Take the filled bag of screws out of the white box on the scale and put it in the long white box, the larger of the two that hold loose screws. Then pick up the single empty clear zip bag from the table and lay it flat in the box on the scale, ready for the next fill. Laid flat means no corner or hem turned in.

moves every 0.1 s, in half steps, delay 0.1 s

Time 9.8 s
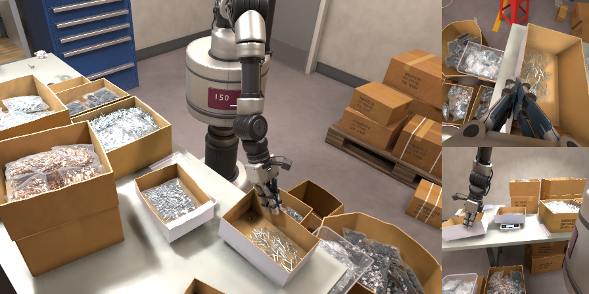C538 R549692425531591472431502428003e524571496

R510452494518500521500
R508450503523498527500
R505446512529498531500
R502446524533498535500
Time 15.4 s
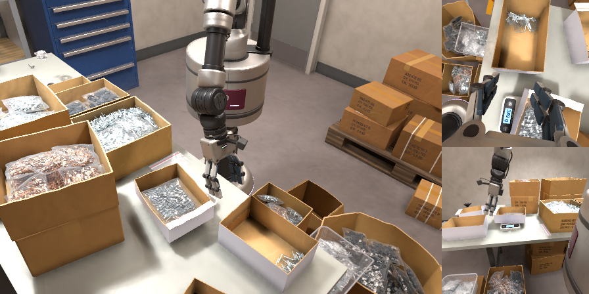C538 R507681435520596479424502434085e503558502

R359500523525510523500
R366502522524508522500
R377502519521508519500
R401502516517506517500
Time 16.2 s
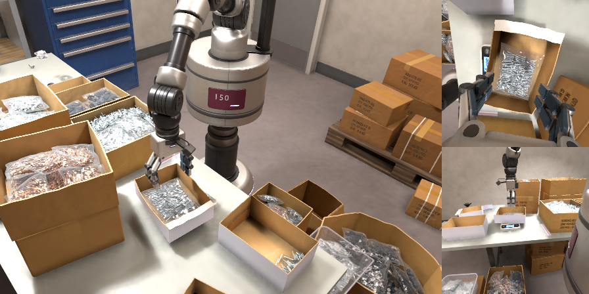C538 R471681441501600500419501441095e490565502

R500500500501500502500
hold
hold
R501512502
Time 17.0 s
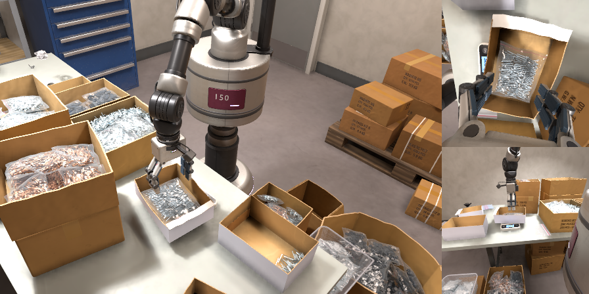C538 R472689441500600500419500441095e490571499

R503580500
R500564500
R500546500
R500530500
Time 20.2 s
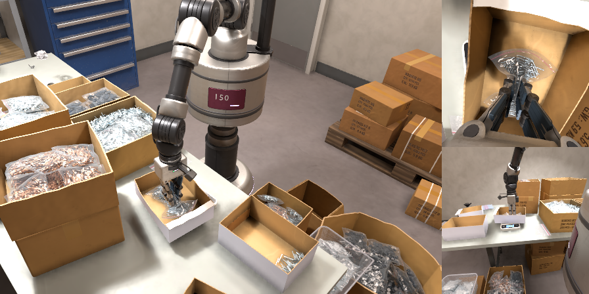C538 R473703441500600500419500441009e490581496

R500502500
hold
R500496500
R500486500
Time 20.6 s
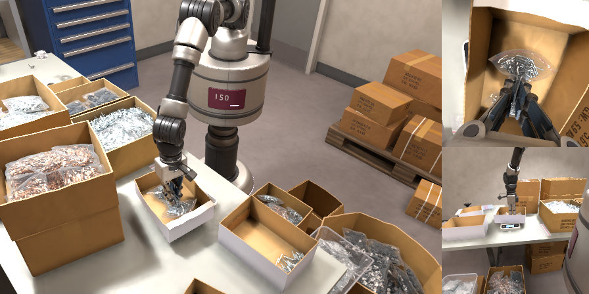C538 R473703441500600500419500441007e490581496

R500468500
R499448498
R499428498
R500414500
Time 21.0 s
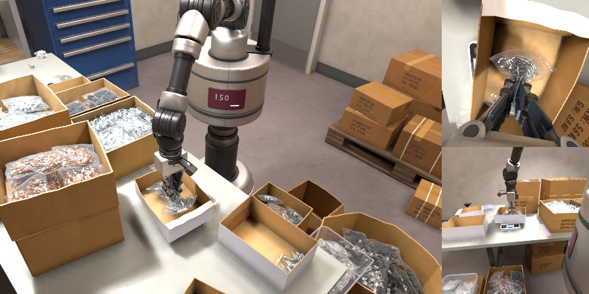C538 R473695441500600500419500441007e490574498

R500400500
R500400500
R500410500
R500436500
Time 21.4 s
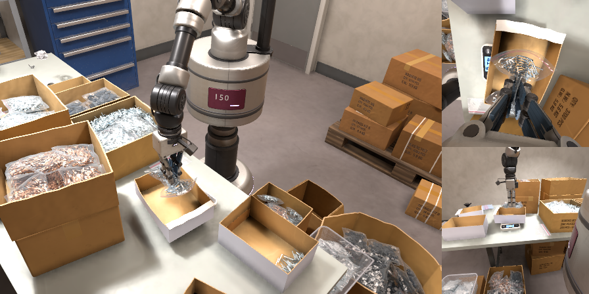C538 R473676441500600500419500441007e492561503

R500458500
hold
hold
hold
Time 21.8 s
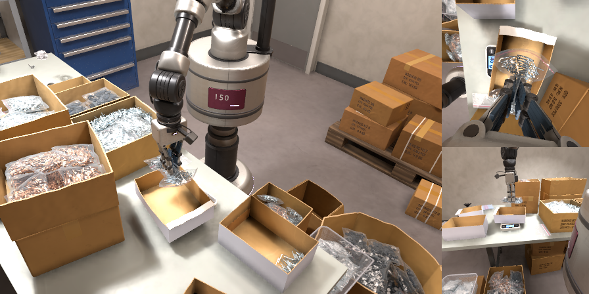C538 R473671441500600500419500441007e492559505

R500498500
hold
hold
hold
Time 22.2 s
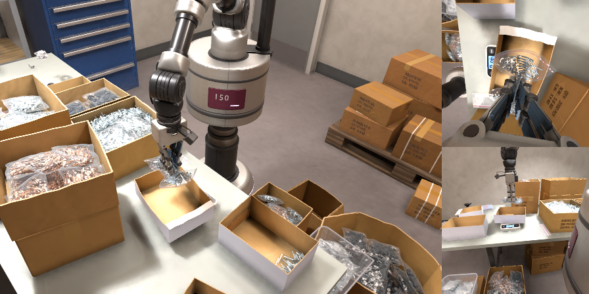C538 R473671441500600500419500441007e492559505

hold
hold
hold
hold
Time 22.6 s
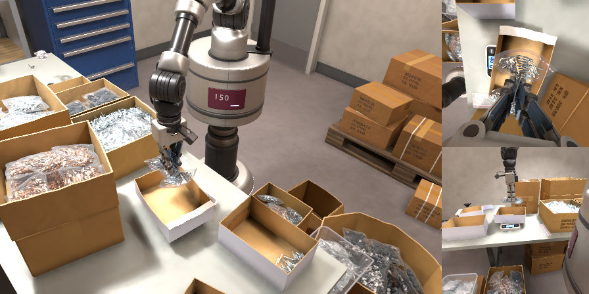C538 R473671441500600500419500441007e492559505

hold
hold
hold
hold
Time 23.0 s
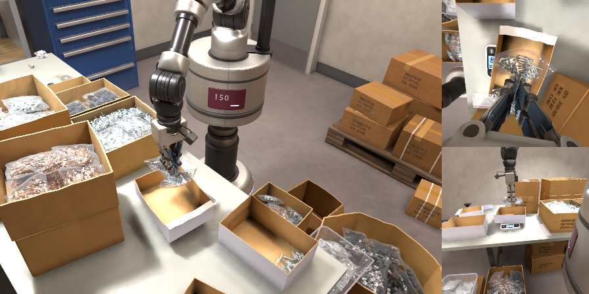C538 R473671441500600500419500441007e492559505

hold
hold
hold
hold
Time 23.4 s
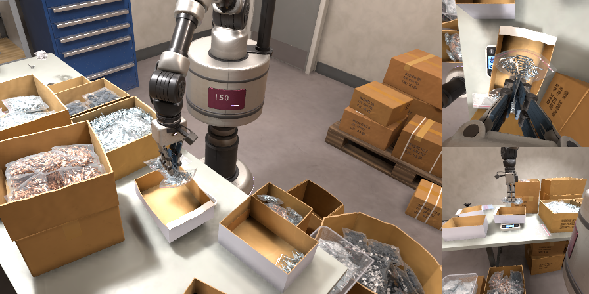C538 R473671441500600500419500441007e492559505

hold
hold
hold
hold
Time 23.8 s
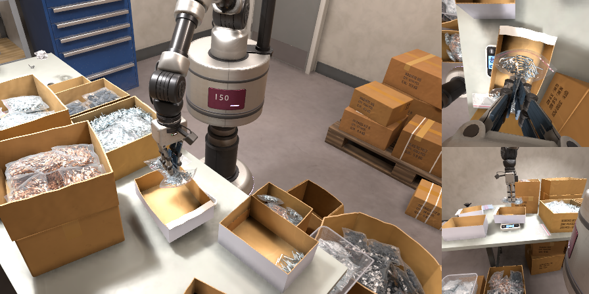C538 R473671441500600500419500441007e492559505

hold
hold
hold
hold
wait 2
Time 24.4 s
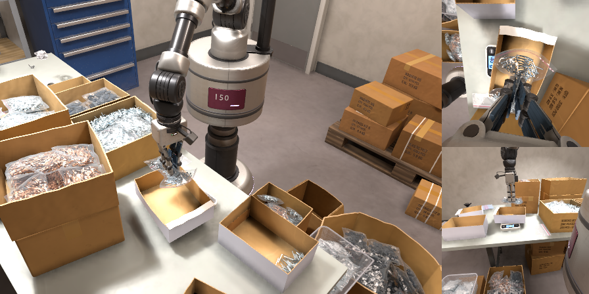C538 R473671441500600500419500441007e492559505

hold
hold
hold
hold
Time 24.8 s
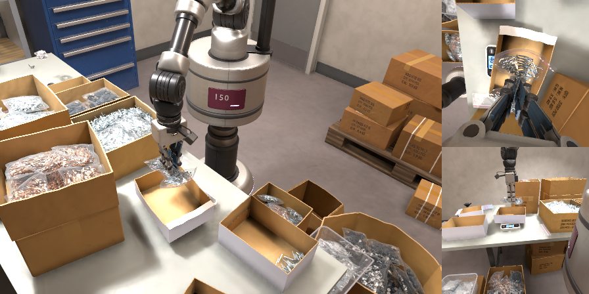C538 R473671441500600500419500441007e492559505

hold
hold
hold
hold
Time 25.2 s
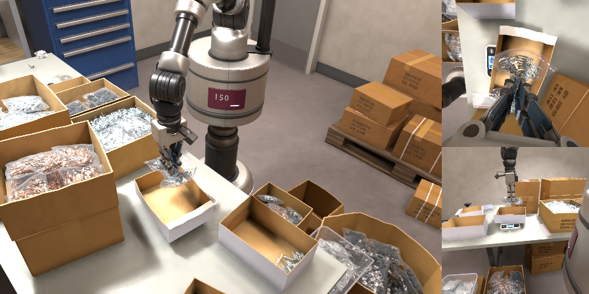C538 R473671441500600500419500441007e492559505

hold
hold
hold
hold
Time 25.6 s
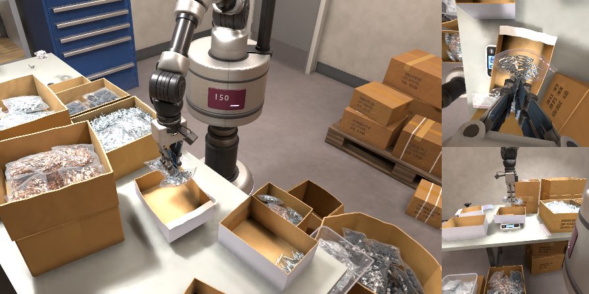C538 R473671441500600500419500441007e492559505

hold
hold
hold
hold
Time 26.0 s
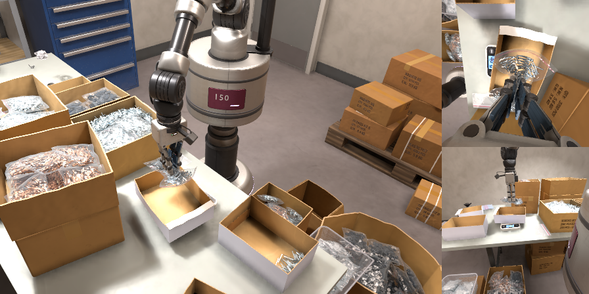C538 R473671441500600500419500441007e492559505

R509498495
R521498490499498498500
R540496482497496500500
R557496475496496498500
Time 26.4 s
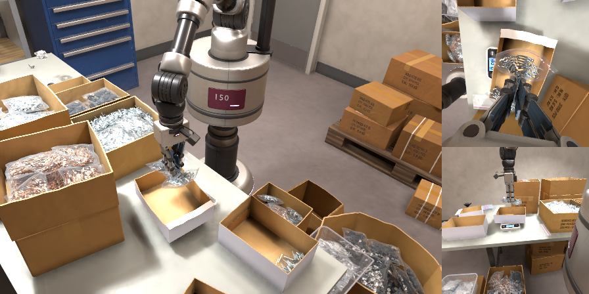C538 R476671439500600500420500440007e494559504

R578496465496494498500
R591498459496492498500
R597496457494492500500
R597496457494492500500
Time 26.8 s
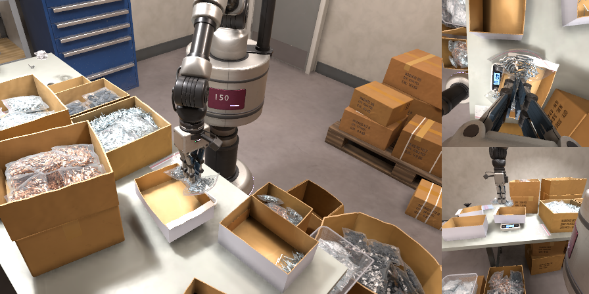C538 R493671431501600497423498436007e503561501

R597496457494492500500
R597496454496492498500
R597496454495492497500
R597496457493492498500
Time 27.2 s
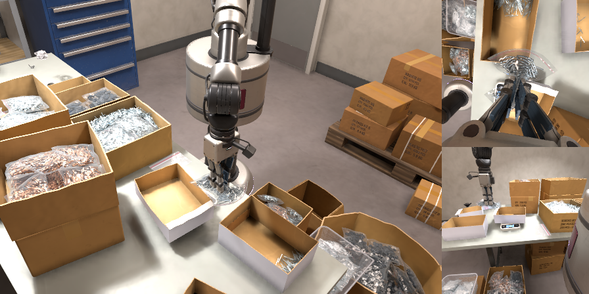C538 R513670422502600494426497432007e513565498

R600496457493492498500
R599496455493492498500
R590506457496492498500
R579518464496494498500
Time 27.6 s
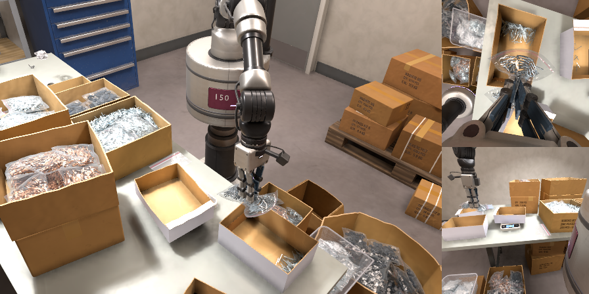C538 R532670414503599490430495429007e523574495

R556540476496496498500
R531556487
R507568496
R499572498
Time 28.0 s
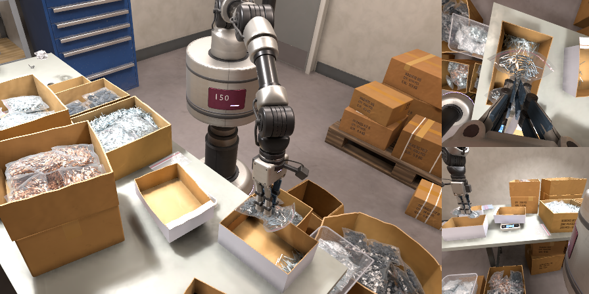C538 R540681410503599489431494427007e527585492

R498572501
R497570503
R497560503
R495552504
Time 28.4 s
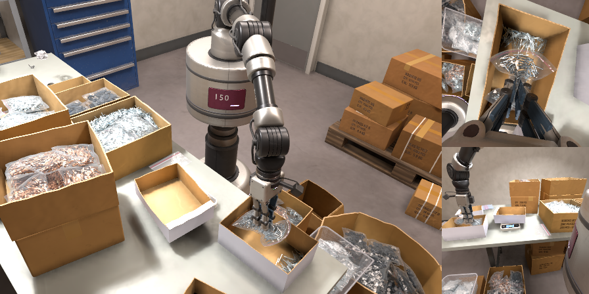C538 R540695411504599489431494427007e527596491

R497542503
R495538504
R495534504
R494534505
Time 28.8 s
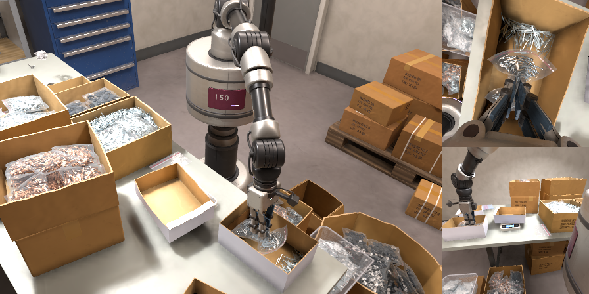C538 R539704411504599488431494427007e527602491

R495530504
R497522503
R498512501
R498506501500500500538
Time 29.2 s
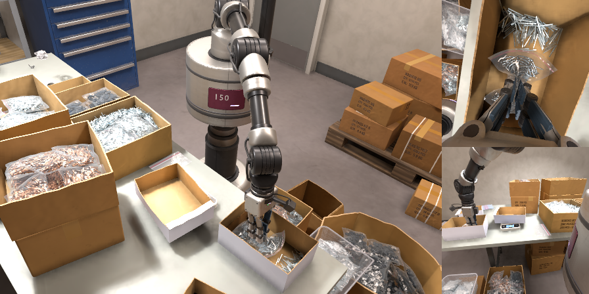C538 R538709412504599488431494427007e526606491

hold
hold
hold
hold
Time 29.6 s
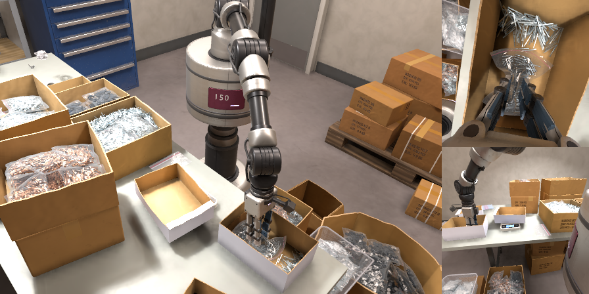C538 R538709412504599488431494427031e526606491

hold
hold
hold
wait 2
R501488502
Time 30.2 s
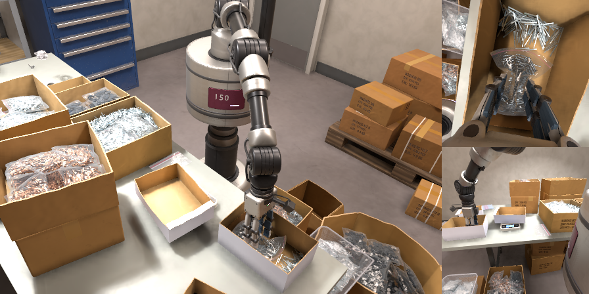C538 R538709412504599488431494427045e526606491

R500472503
R500444503
R498422504
R497402503
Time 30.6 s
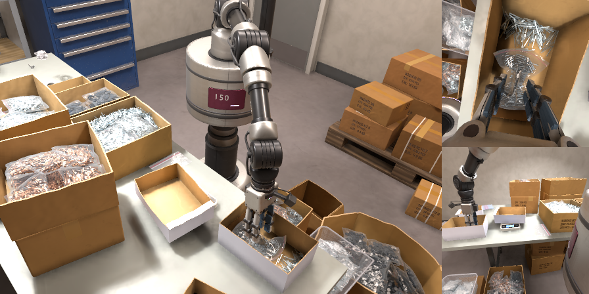C538 R538699412504599488431494427045e526595491

R495400507500502500491
R484406519503518500500
R470420536504536499500
R456448550506554498500
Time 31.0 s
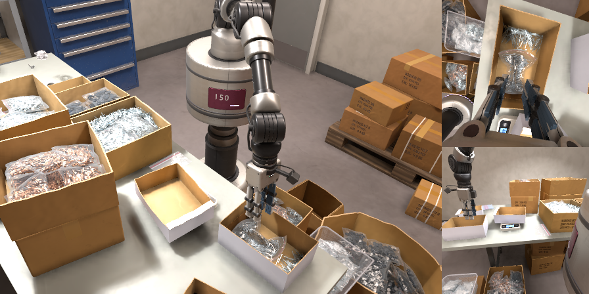C538 R535681416503599489424495436036e525576494

R449472560506564498500
R444492564506568498500
R444494564506570498500
R444494564507572496500
